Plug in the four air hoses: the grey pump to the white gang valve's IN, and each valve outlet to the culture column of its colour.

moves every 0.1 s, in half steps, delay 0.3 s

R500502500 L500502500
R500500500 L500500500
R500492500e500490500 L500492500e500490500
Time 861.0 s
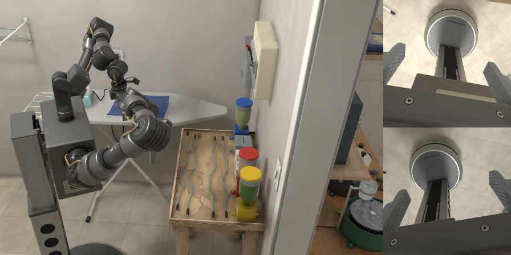C534 R461750566500600500537500407110e472679503 L423745635500600500537500407110e395668694

R500482500e500478500 L500482500e500478500
R498470500e500466500 L500470500e500466500
R498460500e500458500 L498460500e500458500
R500450500e498452500 L498450500e498452500
R500442500e494448498 L500442500e494448498
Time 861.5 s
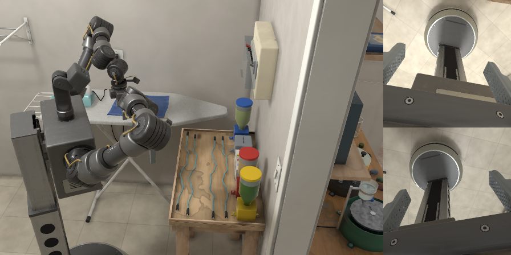C534 R461748566500600500537500407110e472677503 L424743635500600500537500407110e395667694

R500448500e496450498 L500448500e494450498
R498454500e498452500 L500454500e498452498
R500458500e500454500 L500458500e500454500
R500456500e500454500 L500456500e500454500
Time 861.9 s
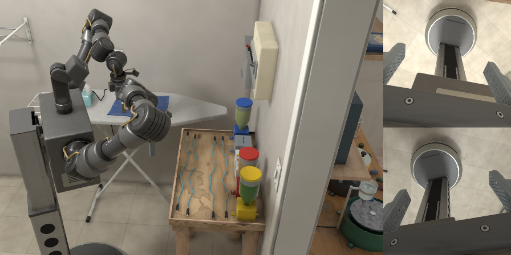C534 R461737566500600500537500407110e471666503 L424732635500600500537500407110e394655694

R500458500e500454500 L500458500e500454500
R500456500e500454500 L500456500e500454500
R500458500e500454500 L498458500e500454500
R500456500e500454500 L498456500e500454500
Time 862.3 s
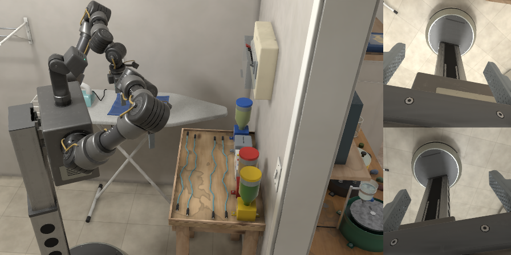C534 R461728566500600500537500407110e471657503 L424723635500600500537500407110e394646694

R500458500e500454500 L500458500e500454500
R500456500e500454500 L500456500e500454500
R500454500e500454500 L500456500e500454500
R500456500e500454500 L500456500e500454500
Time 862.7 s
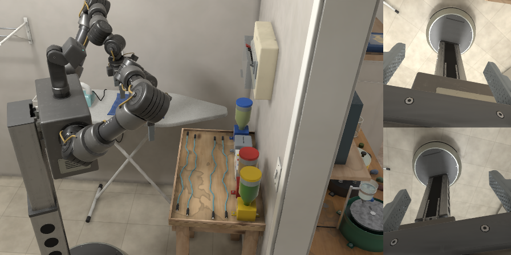C534 R461719566500600500537500407110e471648503 L423714635500600500537500407110e394637694

R500458500e500454500 L500458500e500454500
R500456500e500454500 L500456500e500454500
R500458500e500454500 L500458500e500454500
R498458500e500454500 L500456500e500454500
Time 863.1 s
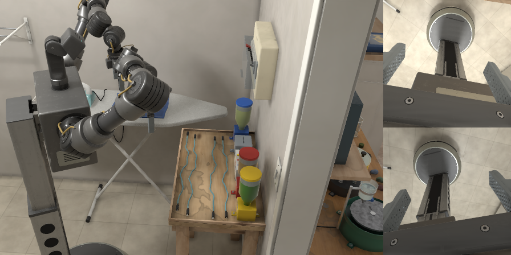C534 R461710566500600500537500407110e471639503 L423705635500600500537500407110e394628694

R498458500e500454500 L500458500e500454500
R500456500e500454500 L500456500e500454500
R500456500e500454500 L498458500e500454500
R500464500e504458500 L498464500e504456502
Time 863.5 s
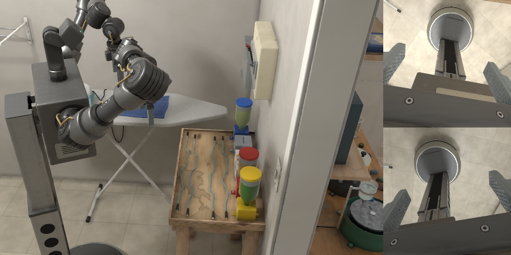C534 R461703566500600500537500407110e471632503 L424697635500600500537500407110e394622694

R500474500e506464502 L500474500e506464502
R500486500e504478500 L500484500e504476500
hold
R500500500 L500500500
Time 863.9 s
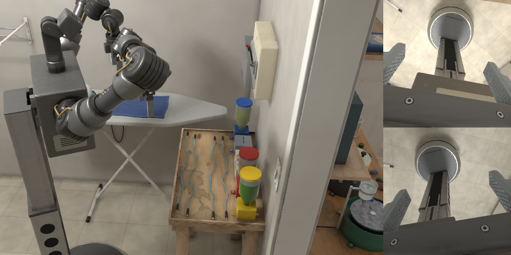C534 R460693566500600500537500407110e472622503 L423688635500600500537500407110e395611694

hold
hold
hold
hold
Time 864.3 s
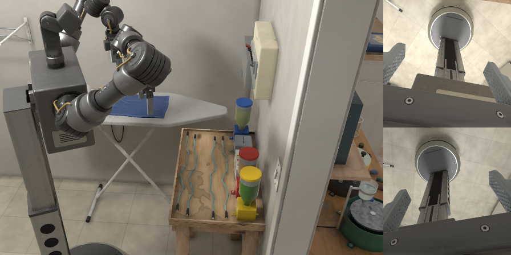C534 R461692566500600500537500407110e472621503 L423687635500600500537500407110e395610694

B500500505
B500500515
B500500529
B500500541
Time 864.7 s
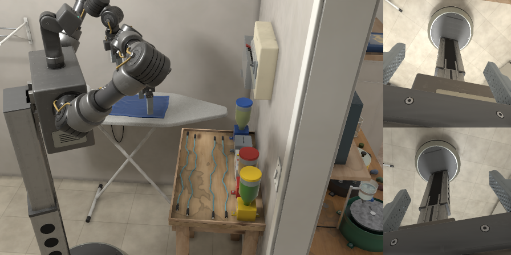C534 R460692566500600500537500407110e472621503 L423687635500600500537500407110e395610694

R498500506 B500500552
B500500561
B500500569
L498502502 B500500573
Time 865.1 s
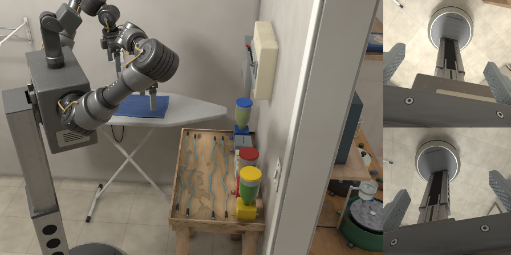C534 R462692577500600501547500412110e480621516 L417687641500600500547500412110e382610697

R498502500 B500500576
B500500578
B500500576
B500500574
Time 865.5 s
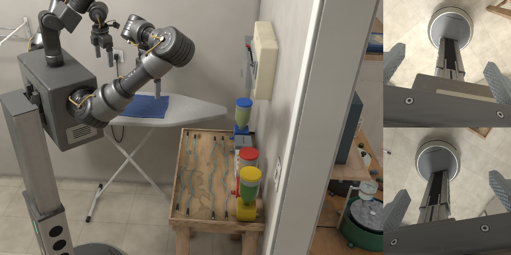C534 R461692595500600500563500422110e489621534 L405687650500600500563500422110e364610698

B500500567
B500500559
B500500549
B500500539
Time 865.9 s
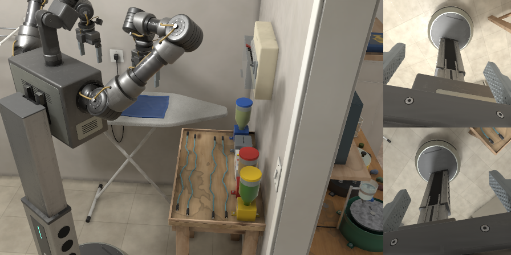C534 R454692618500600500580500440110e497621570 L387687658500600500580500440110e332610693

B500500526
R504502498 B500500514
R504502496 L504502498 B503500504
B513500500
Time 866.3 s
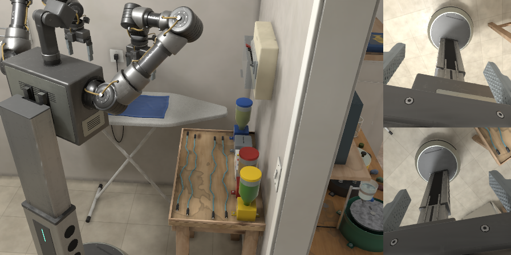C534 R449692629500600500587500450110e497621586 L377687660500600500587500450110e319610688

L504502500 B525500499
B538500499
B548500499
B556500500
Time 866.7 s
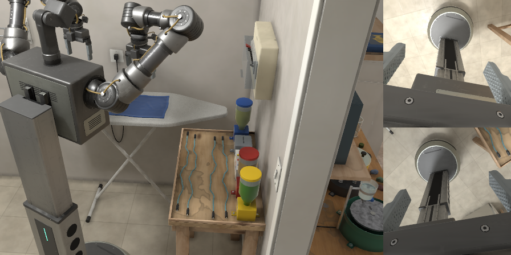C534 R450692630500600501587500451110e498621589 L378686661500600501587500451110e319610690

B561500500
B566500500
B565500500
B563500501
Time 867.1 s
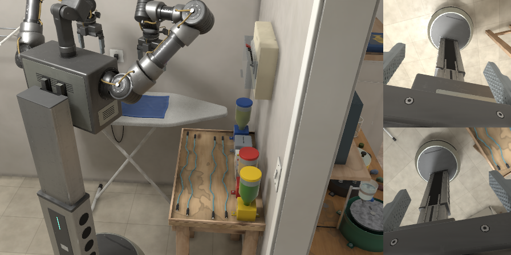C534 R461692650500600500587500450110e508621605 L389687681500600500587500451110e329610706

B559500501
B550500500
B542500500
B530500500
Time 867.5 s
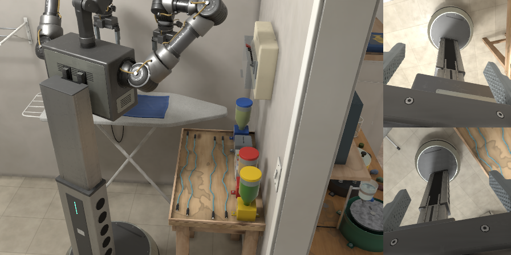C534 R475692674500600500587500451110e521621629 L403687705500600500587500451110e342610731

B517500500
B506500499
B500500493
B499500484
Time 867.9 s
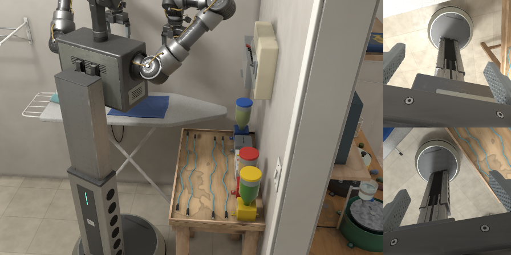C534 R484693690500600500587500451110e530621645 L412687720500600499587500451110e351610746

B500500474
B500500465
B500500456
B500500448
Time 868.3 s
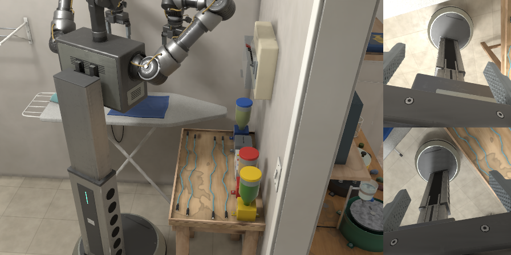C534 R484692684500600501585500447110e531621641 L413686718500600500585500447110e356610749

R500502494 B500500441
R498500492 L498500494 B500500435
B500500428
L502502498 B500500424
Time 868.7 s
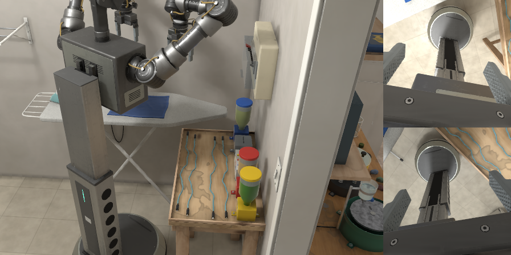C534 R490692675500600500578500437110e531621627 L424687717500600500578500437110e368610753

B500500422
B500500419
B500500417
B500500416
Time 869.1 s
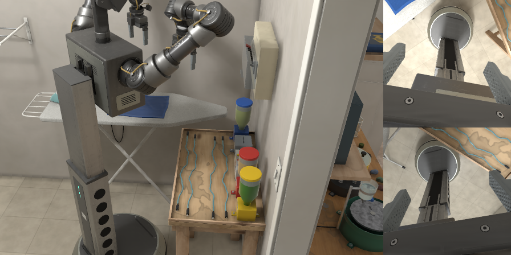C534 R495692651500600500560500420110e522621593 L442687708500600500560500420110e399610757

B500500418
B500500420
B500500422
B500500428
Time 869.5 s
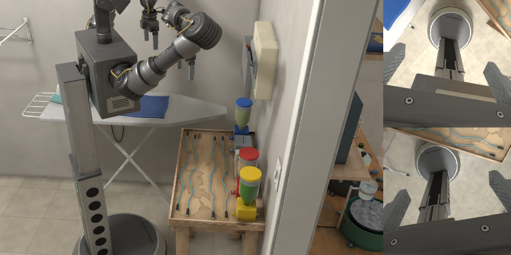C534 R495692630500600500541500409110e512621571 L455687697500600500542500409110e420610755

B500500433
L498502502 B500500438
B500500446
B500500454
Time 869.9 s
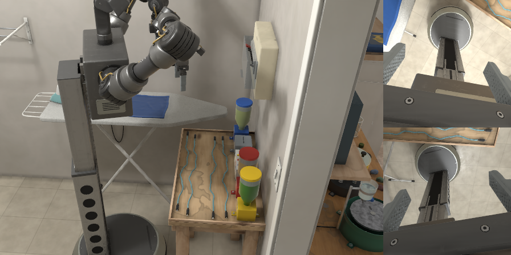C534 R490692606500600500518500402110e488621542 L467687681500600500518500402110e451610745

B500500462
R500502504 L500502504 B500500470
B500500480
B500500489
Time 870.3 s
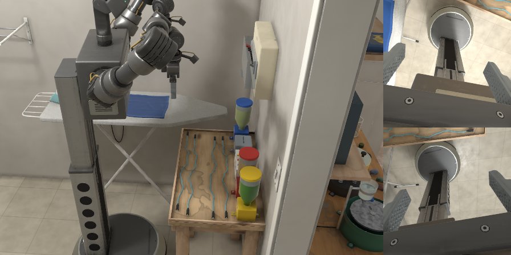C534 R483692593500600500503500400110e473621531 L472687671500600500503500400110e466610736

hold
R500502502 L498502502
hold
hold
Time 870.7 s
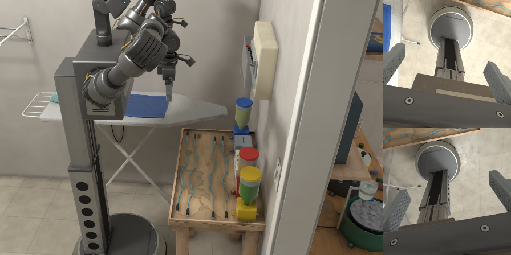C534 R482692590500600500499500400110e468621528 L473687668500600500499500400110e469610734

R500502500
hold
hold
hold
R506512502504510502460e496502492 L508510500496490502460
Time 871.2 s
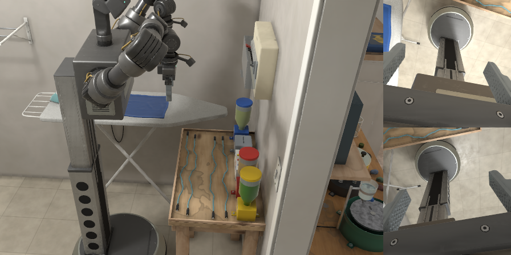C534 R482692591500600500499500400110e469621528 L473687668500600500499500400110e469610734

R514524502510522502460e494510480 L518520498490478504460
R530544502520542506460e505540458 L536538495480458510460
R544562501528560510460e519572440 L554554493470440516460
R560582501536580515460e525600428 L572572491464422523460
R570592501540592519460e523620422 L584582491462408527460
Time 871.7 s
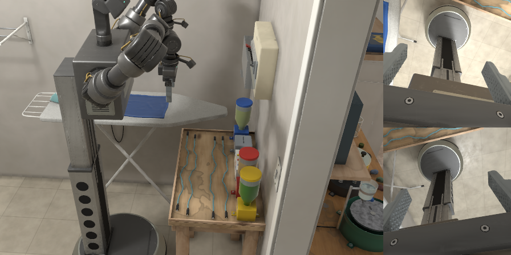C534 R483694591500600503493503400101e468621527 L474688668499600497506497400097e471612735

R570594503540598523470 L586584493462402531471
R568592501538600525500 L582584493465400533500
R562588501534600525500 L576580495469400533500
R562586501532602527500 L576582497473398532500e515600550
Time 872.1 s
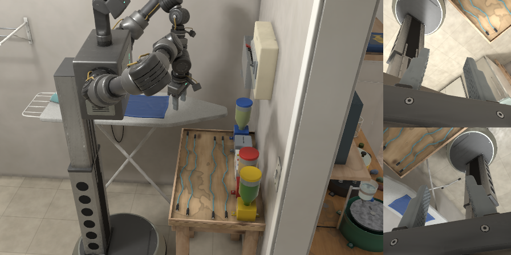C534 R493708591497597525447520418043e472638514 L487700667492596474552481417041e481629748

R560584501530602530500 L576580497473398534500e509592542
R562582499530602530500 L576580499473398534500e505586534
R560578497530600528500 L574580501473400532500e504584526
R556574497532600527500 L570580503473400532500e504580520
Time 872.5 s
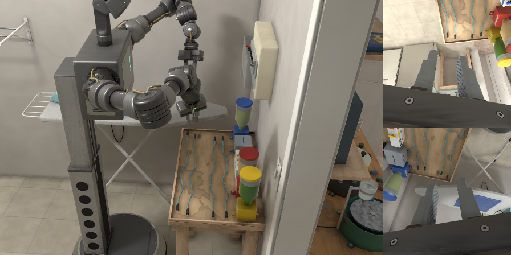C534 R506725592506588547405519475027e473660504 L502716665498587450595486473027e487651761

R552570497534602527500 L564576503471398532500e504576516
R548566495536600527500 L560574505467398533500e502576512
R544562495538600525500 L556574507464400531500
R542562493540598525500 L556574509462402531500
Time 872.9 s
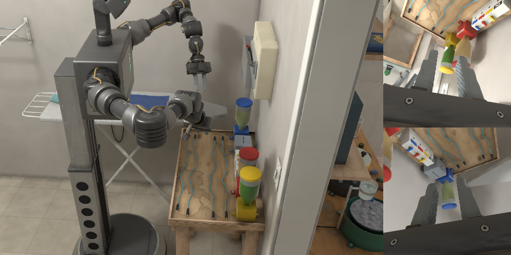C534 R518742591526579555413495549027e472677499 L518733666519577440588514546027e488671767

R540560493542598523500e508554510 L552572509458402531500
R538556491544596523500e512548512 L548570509456406529500
R534554489548594521500 L544570511452406529500
R530554488550592519500 L542570513450408527500
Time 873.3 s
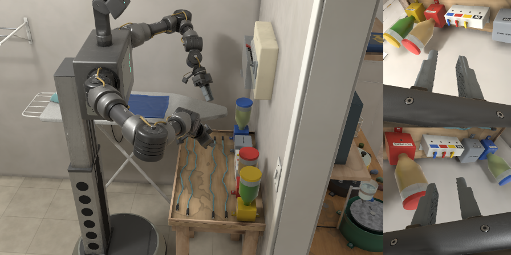C534 R526753590545573551457468585027e472686499 L528746667541571442543541580027e489683767

R528554486552592517500 L538570513446408525500e498584480
R526552484556592517500 L534570515444408523500
R522552482558590515500 L530568518442410523500
R520552480558590511500e506562526 L528568520442410521500
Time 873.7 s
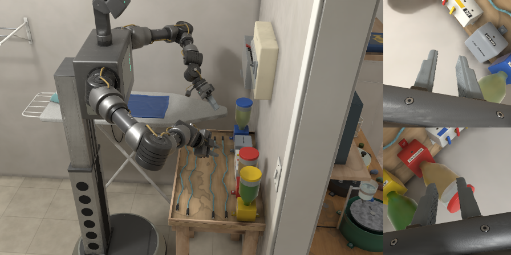C534 R533765588565567536525437573027e474700502 L538761670562564456475570567027e489703764

R516552480560590509500 L526568520440410519500
R516550476560590507500 L522568524442410517500e481588464
R514550472560588505500 L518566526442410515500e477586460
R512550472560590503500 L516564526444408511500
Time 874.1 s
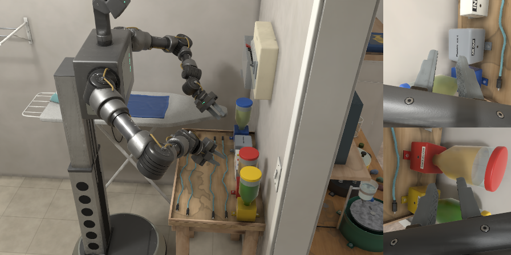C534 R538775584575563517561423516027e475712507 L544774673575561474438578509027e487720759

R508552470560590501500 L512564528446406511500
R505552468560592499500 L508562530448406509500
R505552466556592495500 L507558532450406507500
R503554462554596495500 L505556532452402505500
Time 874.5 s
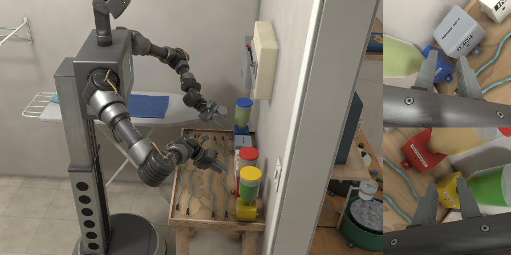C534 R540783579578563499556430457027e473723511 L547786678578563494443566450027e483733753

R503552462552594495500 L504552530456402505500
R499554462550596495500 L502550530460402503500
R499554462546598493500 L502546528462400501500
R497554464542600495500 L500544528464398501500
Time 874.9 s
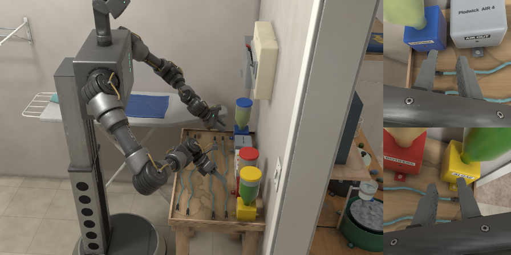C534 R541793573571566476512456411027e466741519 L548797684569570520488538408027e475750742

R497552466538600497500 L500540528466398499500
R496552470536600499500 L498540526470398498500
R496546476530592502500 L498534522476406498500
R498540480526580504500 L500528516480418498500
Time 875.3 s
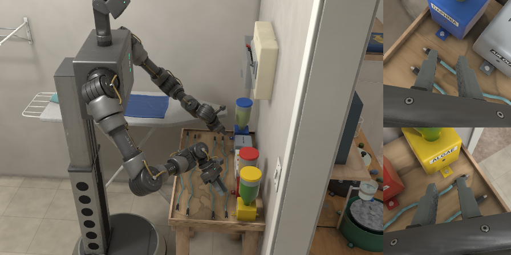C534 R541805564547577457443489418027e460758536 L548808691543580541557511419027e473759723

R498528486518558504500 L500520512488440498500
R498516492510538504500 L500512508494460498500
R500506498504518502500 L500506504498482500500
R502502500 L500502500498494500500
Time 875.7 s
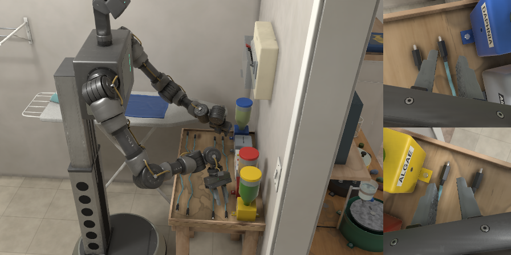C534 R539813560521586453409500458027e462762547 L548813695519587546592501460027e475759712

hold
hold
hold
hold
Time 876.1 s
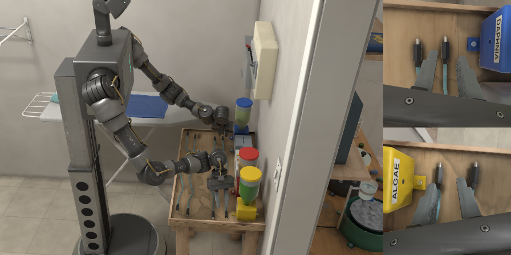C534 R539815559511588455403499475027e464763552 L548815696510588546597500477027e477758707

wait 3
R500504498 L500508504
R502506496 L500516508
R506508494 L500526512500498500500
R510510494 L502532514
